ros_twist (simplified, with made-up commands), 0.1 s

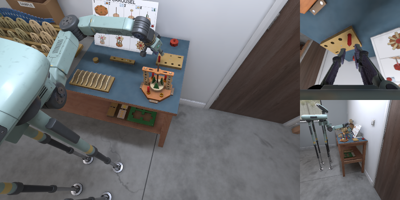R 672 -371 945, 46 -27 -85, 50 87 0, 26. Base. Camera 10 -477 1541, 50 12 -86, 24 -97 0

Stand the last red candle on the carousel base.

twist: {linear: {x: -0.009, y: 0.001, z: -0.050}, angular: {x: 0.00, y: 0.00, z: 0.00}}
gripper: {position: 0.026}
cmd_vel: {linear: {x: 0.000, y: 0.000}, angular: {z: 0.00}}
